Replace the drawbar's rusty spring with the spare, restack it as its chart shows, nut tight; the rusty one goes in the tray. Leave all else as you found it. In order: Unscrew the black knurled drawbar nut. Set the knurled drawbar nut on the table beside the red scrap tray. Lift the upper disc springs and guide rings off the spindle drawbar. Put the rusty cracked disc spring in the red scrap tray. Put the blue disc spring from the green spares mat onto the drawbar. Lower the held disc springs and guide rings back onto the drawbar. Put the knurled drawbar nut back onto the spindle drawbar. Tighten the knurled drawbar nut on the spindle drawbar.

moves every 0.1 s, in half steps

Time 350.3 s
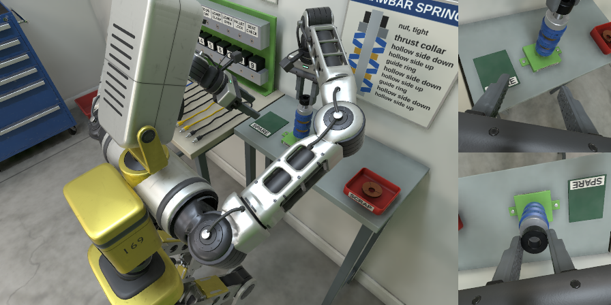C546 R549628417500600500428500569033e548594348 L513633418570570509512500401066e421591460

R500504500
R500510502500500502500
R502516502
R502516500500508500500
R500510500500548500500
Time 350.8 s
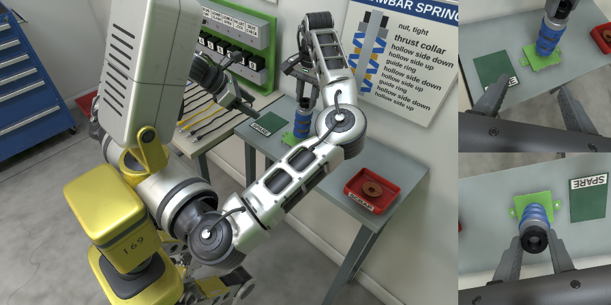C546 R549631417500600500432500574033e548595347 L513633417571570509512500401066e421591460

R500506502500592500500
R498502502500614500500
R498502502500620500500e495486495
R498502502500620500500
R498502502500620500500
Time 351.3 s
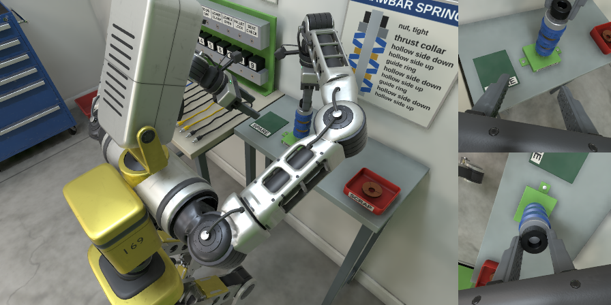C546 R549631416500600500530500595033e548593347 L513633417571570509512500401066e421591460

R498502502500620500500
R498502502500620500500
R498502502500620500500
R498502502500620500500e491482496
R498502502500620500500
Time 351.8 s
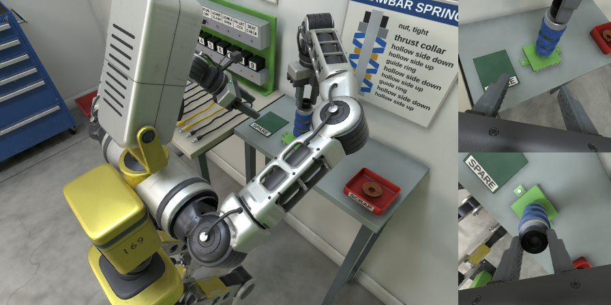C546 R549631416500600500599500517033e547589346 L513633417570570509512500401066e421591460

R498502502500620500500
R498502502500620500500
R498502502500620500500
R498502502500620500500
R498502502500620500500
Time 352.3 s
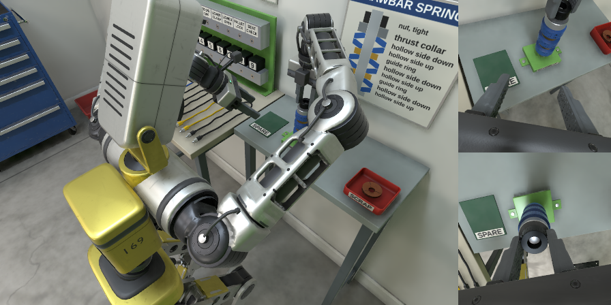C546 R549631416500600500560500420033e545586345 L513633417571570509512500401066e421591460

R498502502500620500500e486480501
R498502502500620500500
R498502502500620500500
R498502502500620500500
R498502502500618500500
